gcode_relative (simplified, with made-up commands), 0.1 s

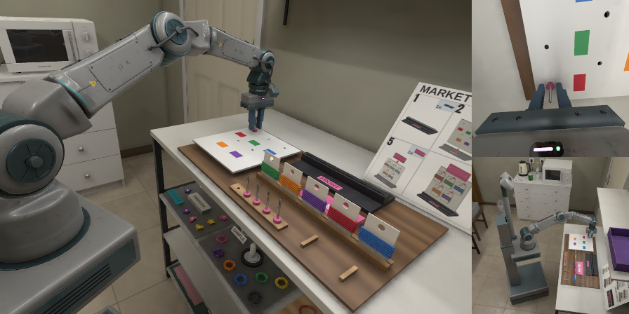R 753 -63 51, 1 0 -100, -91 41 0, 24. Base. Camera -79 -477 409, 76 45 -47, 53 -85 5

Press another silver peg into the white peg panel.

G91 G1 X-0.4 Y0.0 Z14.7
